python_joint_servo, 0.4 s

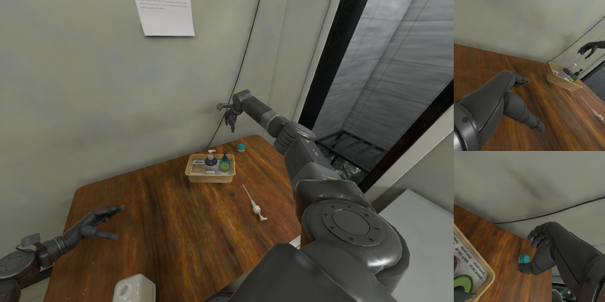R joints 75 55 -58 48 61 -60 13, 613 -584 238, 1 -2 -100, 93 -37 2, 54, tips 15 8 125, 20 88 127, 4 66 119, -12 70 118, -27 76 109. L joints 40 26 -41 64 111 -52 -7, 533 53 115, -34 -84 -42, -93 37 0, 96, tips 15 12 123, 21 -103 125, 4 -106 126, -12 -107 122, -27 -103 103. Torso joints 321. Base. Head -42 38. Camera 68 -60 674, 57 -53 -63, -67 -74 1
right.servo_j([1.302, 0.952, -1.007, 0.841, 1.068, -1.049, 0.228])
right.gripper.move(0.054)
right.move_thumb(0.015, 0.008, 0.125)
right.move_index(0.020, 0.088, 0.127)
right.move_middle(0.004, 0.066, 0.119)
right.move_ring(-0.012, 0.070, 0.118)
right.move_little(-0.027, 0.076, 0.109)
left.servo_j([0.698, 0.452, -0.723, 1.118, 1.940, -0.914, -0.117])
left.gripper.move(0.096)
left.move_thumb(0.015, 0.012, 0.123)
left.move_index(0.021, -0.103, 0.125)
left.move_middle(0.004, -0.106, 0.126)
left.move_ring(-0.012, -0.107, 0.122)
left.move_little(-0.027, -0.103, 0.103)
torso.move(0.321)
base.move(0.000, 0.000, 0.000)
head.move(-0.732, 0.664)

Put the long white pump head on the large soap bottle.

right.gripper.move(0.072)
right.move_thumb(0.015, -0.013, 0.123)
right.move_index(0.015, 0.106, 0.124)
right.move_middle(0.006, 0.044, 0.077)
right.move_ring(-0.010, 0.040, 0.067)
right.move_little(-0.021, 0.039, 0.060)
left.move_index(0.021, -0.106, 0.124)
left.move_ring(-0.012, -0.106, 0.122)
left.move_little(-0.028, -0.105, 0.102)
